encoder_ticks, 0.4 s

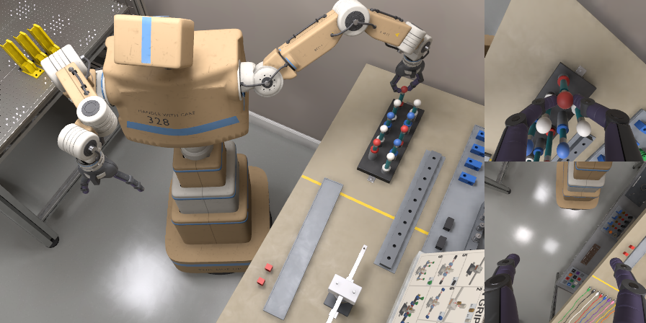R joints 157 -11 -146 67 -65 85 60, 387 -131 1257, 0 0 -100, 0 100 0, 126, tips 0 -74 146, 0 74 147. L joints 39 130 -104 71 -38 43 -32, -101 755 981, 0 4 -100, -13 99 4, 18, tips 0 17 145, 0 -17 145. Torso joints 517. Base. Camera 947 307 2365, -49 -7 -87, 0 100 -8
3833,1927,383,2805,1308,3011,2729,126,0,-74,146,0,74,147,2497,3522,862,2858,1617,2539,1686,18,0,17,145,0,-17,145,517,0,0,2048

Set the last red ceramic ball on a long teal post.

3833,1928,383,2805,1307,3010,2728,126,0,-74,146,0,74,147,2508,3517,853,2860,1621,2530,1687,3,0,-3,136,0,12,132,517,0,0,2048
